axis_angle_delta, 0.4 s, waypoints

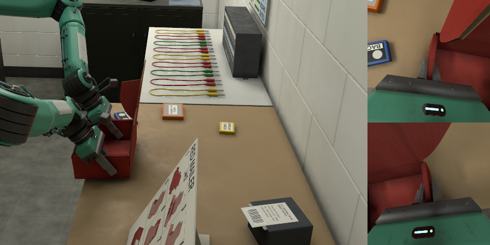R 593 -59 37, 58 4 -81, -2 -100 -7, 17. L 591 168 29, 60 -2 -80, -2 -100 1, 9. Base. Camera 736 -1268 773, 4 90 -44, 100 -3 4

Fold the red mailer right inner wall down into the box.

right position: 0.1 -0.2 0.1; rotation: -0.66 -0.73 -0.15 2.0; gripper: 0.8
left position: 0.1 0.5 -0.5; rotation: 0.50 -0.82 0.28 1.1; gripper: 0.6
base: 0.0 0.0 0.0
